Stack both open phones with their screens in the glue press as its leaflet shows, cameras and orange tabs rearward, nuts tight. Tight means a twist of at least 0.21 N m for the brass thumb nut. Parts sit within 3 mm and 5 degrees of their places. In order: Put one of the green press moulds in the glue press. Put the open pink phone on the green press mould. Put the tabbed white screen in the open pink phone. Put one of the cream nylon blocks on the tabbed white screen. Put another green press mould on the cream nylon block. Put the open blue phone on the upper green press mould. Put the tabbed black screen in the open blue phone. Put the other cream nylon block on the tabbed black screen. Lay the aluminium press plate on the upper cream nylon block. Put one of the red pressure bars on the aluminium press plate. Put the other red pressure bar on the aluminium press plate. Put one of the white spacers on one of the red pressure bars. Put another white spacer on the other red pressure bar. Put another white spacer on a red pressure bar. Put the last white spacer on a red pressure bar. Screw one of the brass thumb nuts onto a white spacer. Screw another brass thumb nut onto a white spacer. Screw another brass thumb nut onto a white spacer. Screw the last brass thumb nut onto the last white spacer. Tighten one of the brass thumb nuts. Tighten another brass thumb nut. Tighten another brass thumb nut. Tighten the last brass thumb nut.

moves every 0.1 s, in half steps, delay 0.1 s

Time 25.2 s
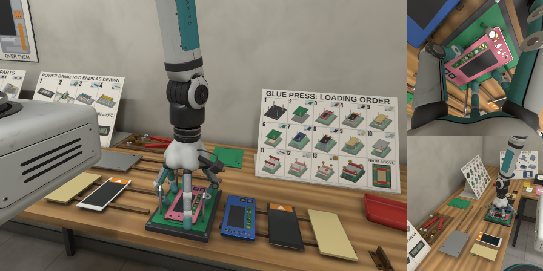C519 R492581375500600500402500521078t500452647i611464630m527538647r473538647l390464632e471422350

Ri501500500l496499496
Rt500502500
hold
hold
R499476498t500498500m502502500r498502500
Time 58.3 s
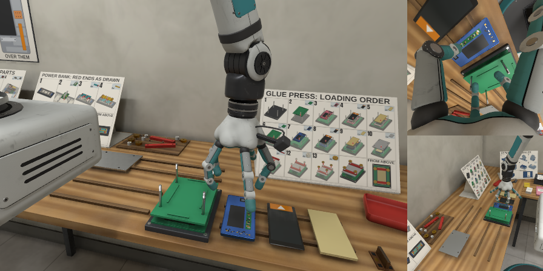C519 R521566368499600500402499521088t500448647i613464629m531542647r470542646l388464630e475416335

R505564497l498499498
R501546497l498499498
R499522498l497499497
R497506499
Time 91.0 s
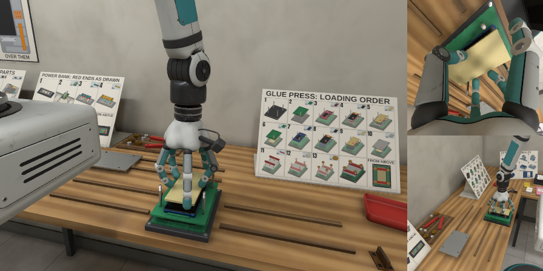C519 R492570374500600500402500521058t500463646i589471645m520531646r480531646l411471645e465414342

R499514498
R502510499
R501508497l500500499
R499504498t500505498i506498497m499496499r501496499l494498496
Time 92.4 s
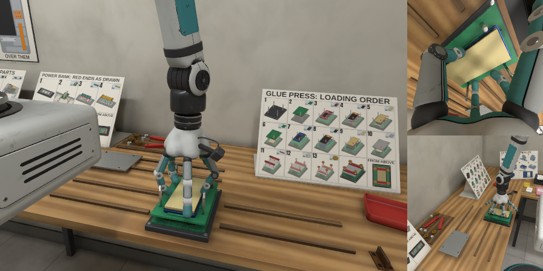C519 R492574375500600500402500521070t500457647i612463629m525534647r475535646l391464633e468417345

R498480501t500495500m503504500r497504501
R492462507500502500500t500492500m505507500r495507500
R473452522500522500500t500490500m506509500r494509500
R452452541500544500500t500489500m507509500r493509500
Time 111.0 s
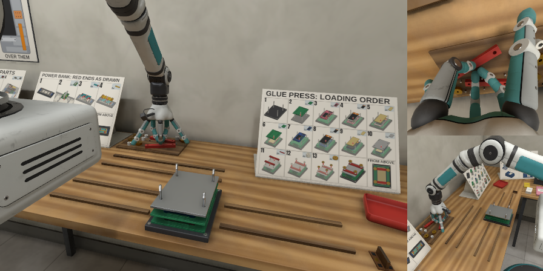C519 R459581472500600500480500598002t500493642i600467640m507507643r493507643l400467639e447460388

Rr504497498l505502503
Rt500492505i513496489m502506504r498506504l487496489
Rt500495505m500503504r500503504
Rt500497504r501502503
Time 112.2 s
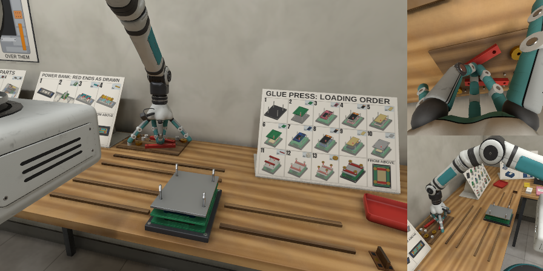C519 R459581472500600501480499598000t500495647i611464631m506505649r494504650l388464630e447460388

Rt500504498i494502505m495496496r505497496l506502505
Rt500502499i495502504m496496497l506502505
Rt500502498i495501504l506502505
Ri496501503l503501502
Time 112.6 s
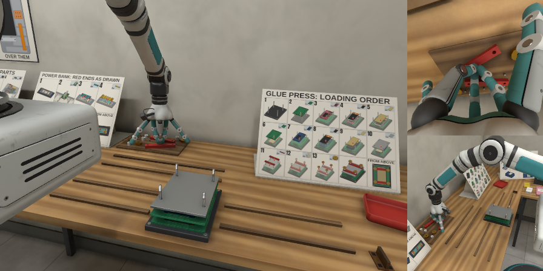C519 R459581472500600500480500598000t500496646i604466636m507507649r493507649l396466637e447460388

hold
R502496496t500500499i501500500m497498497r503498497l497499498
R503492494t500491501i506498495m502505498r498505498l493498495
R503490494t500482501i510497492m508513500r492514500l491497492
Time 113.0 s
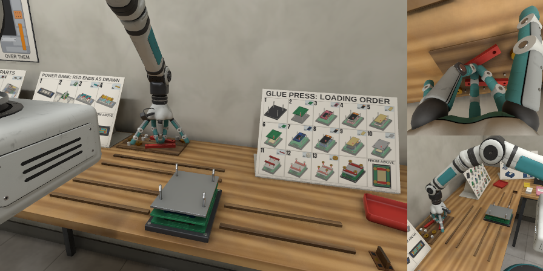C519 R459581471500600500480500598000t500495645i603467638m507507648r493507649l396466637e447460388

R502492496t500483501i505498496m507513500r493512499l494498495
R501494497i505498496m505508499
Ri504499496m502503499r498503499l496499496
Rl497499497
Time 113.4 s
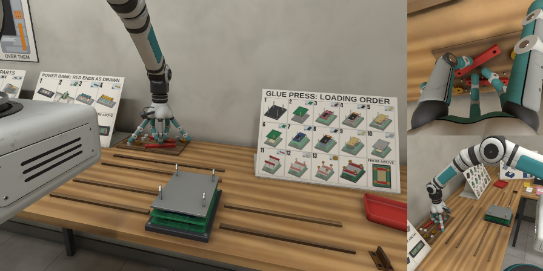C519 R459579471500600500480500598029t500478646i610464632m513518647r487518647l390464632e447458388

Ri504499496l497499497
Ri504499496
hold
Rl497499497
R502506499
R502516499
R501520497
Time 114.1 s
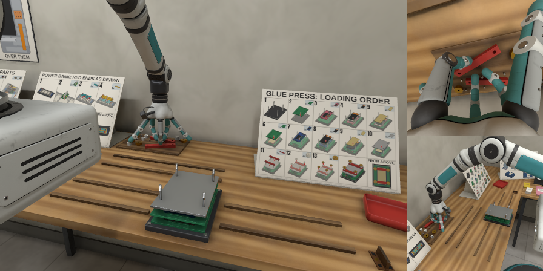C519 R459580471500600500480500598030t500477646i610465632m513518647r486518647l389464631e447459388

R501520497
R502514499
hold
R501498497
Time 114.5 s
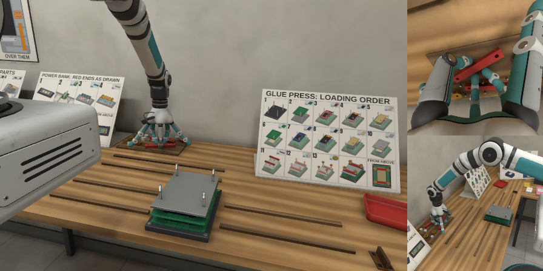C519 R459585471500600500480500598030t500477646i610465632m513518647r486518647l389464631e447462389

Ri503499497m500499500r501499500l499499498
Rt500504500m497496500r503497500
Rr503496500
Rt500505500m497496500r503496500
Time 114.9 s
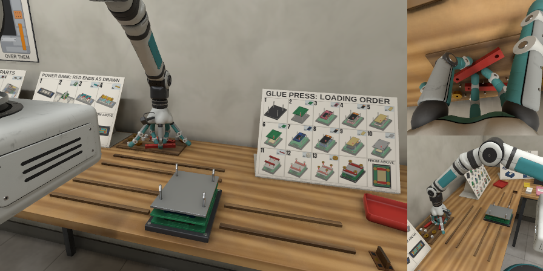C519 R459585471500600500480500598026t500479646i610465632m512517647r488517647l391464632e447462389

Rt500505500m497496500r503495500
Rt500505500m497495500r503495500l496499496
Rt500501499m499499499r501499499
Rt500506496i502499498m497495496r503495496l497499497
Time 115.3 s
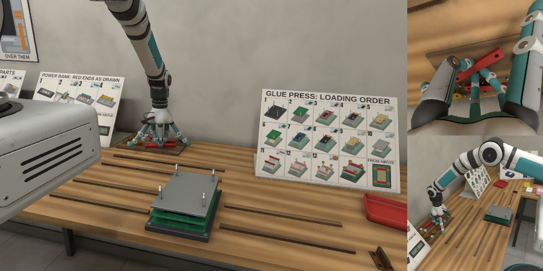C519 R459584471500600500480500598018t500483648i610465632m510514648r490514648l391464633e447462389

Rt500511493i499500501m494492494r505492494l500501500
Rt500513493i496501504m494490494r506490494l503501503
Ri494502505l505502504
R501494497i494502505m496491495l504501503
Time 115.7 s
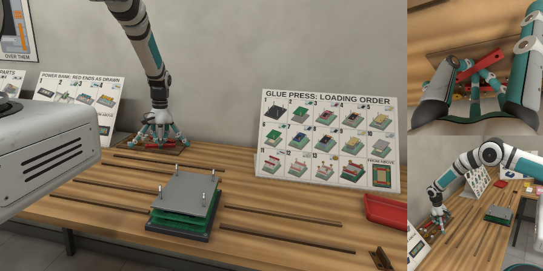C519 R459585471500600500480500598015t500484646i607465635m508513646r492513646l394466636e447462389

R501488497i494502504l504501503
R502480499r504491495l505502503
R502474499
R501480497i495502503l503501502
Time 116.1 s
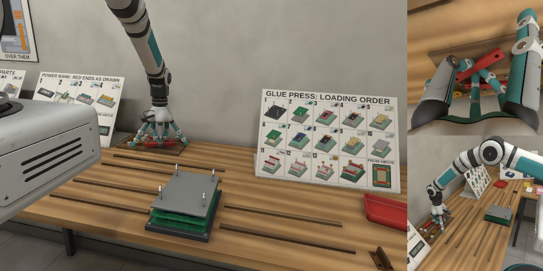C519 R459582471500600500480500598015t500483646i600468640m508513646r492513646l400468640e447461389

R501490497i494502504m497491495l505501503
hold
hold
R503472494
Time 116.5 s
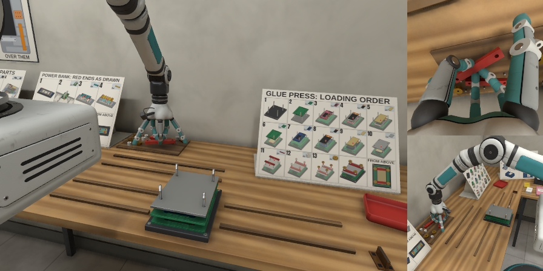C519 R459580471500600500480500598015t500483646i595469643m508512646r492512646l405469643e447459388

R507446484500502500500t500513493r503491495
R518428462500508500500
R530428435500512500500
R540440416500514500500
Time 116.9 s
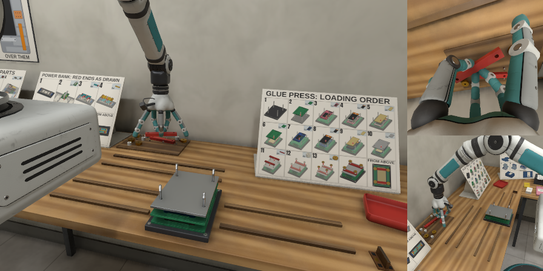C519 R462569466500600500484500599015t500483646i594470644m508512646r492512646l406469643e448450384

R545458401500516500500m498491495r502490495l501501500
R548476394498514501500
R549486392498514501500
R550494394497514499500l503501501
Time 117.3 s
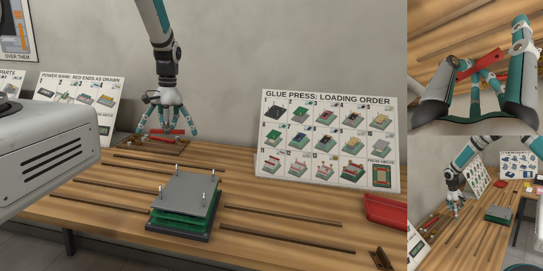C519 R472561444500600501495499600015t500483646i594470644m508512646r492512646l407470644e452432371

R550496394499514498500
R549498392500514500500
R549498392498514501500
R548498394497514499500m499490496r502490495l501500501
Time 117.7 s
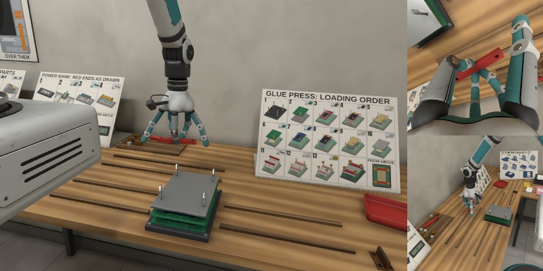C519 R483561420500600501506499600015t500483646i594470644m508512645r492512646l410471644e456422359

R545500396499514498500
R543500402500514500500
R540498408498512501500
R532500427497510499500
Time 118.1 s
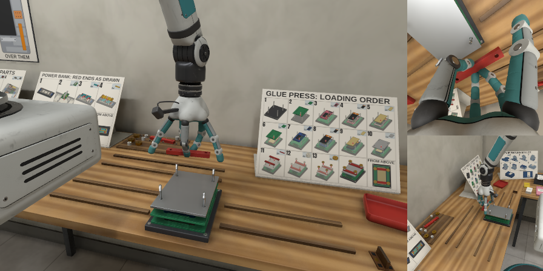C519 R493561398500600501517499599015t500483646i594470644m509512646r492512646l410471645e461416348

R523500448499508498500
R513500470
Rt500513492r501490495
hold
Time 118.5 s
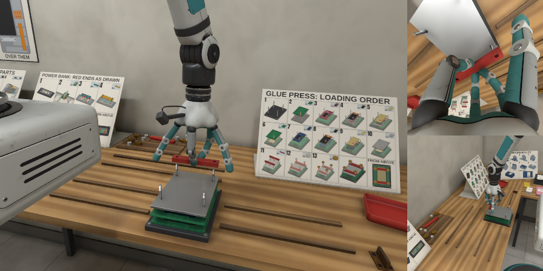C519 R497561388500600501521499598015t500483646i594470644m509512646r492512646l411471645e463414343

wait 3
R499498498
hold
Rm500490496r500490496
hold
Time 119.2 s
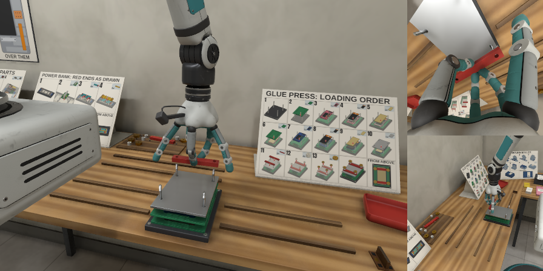C519 R497561388500600500521500598015t500483646i594470644m509512646r492512646l411471645e463414343

hold
R499502498
R499504498
hold
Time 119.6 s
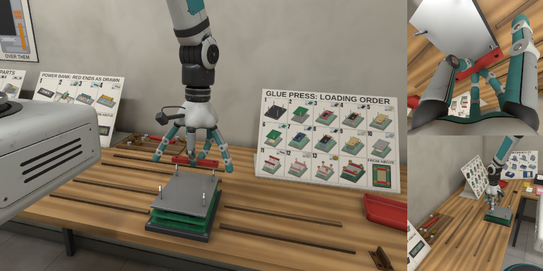C519 R497562388500600500521500598015t500483646i594470644m509512646r491512646l411471645e463414343

R501500497
R501502497
R499506498
R499506498
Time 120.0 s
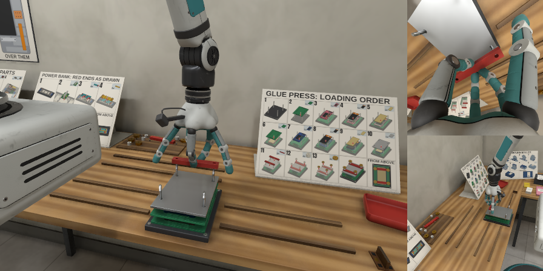C519 R497563388500600500521500598015t500483646i594470644m509512646r491512646l411471645e463414343

R499506498
R501506497
R501508497
R501510497
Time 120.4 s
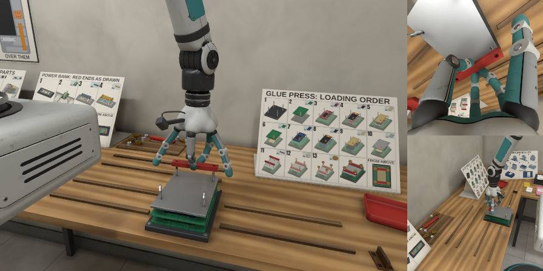C519 R497565388500600500521500598015t500483646i594470644m509512646r491512646l411471645e464415345

R499512498
R499512498
R499510498
R501506497
